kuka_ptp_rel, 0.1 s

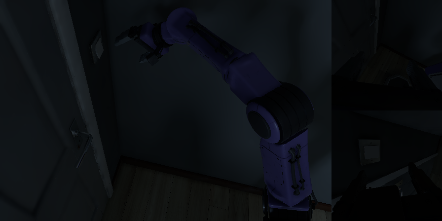R joints 156 9 -49 80 67 -54 23, 565 -595 1238, 71 -13 -69, -70 -22 -68, 94. L joints 147 54 78 111 124 73 -30, 396 56 1331, 23 -72 -66, -94 -33 3, 94. Torso joints 761. Camera 387 -11 1784, 4 -58 -82, -97 -20 10

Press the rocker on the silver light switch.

R: PTP_REL {A1 0.09, A2 -0.04, A3 -0.01, A4 0.07, A5 -0.05, A6 -0.02, A7 0.02}
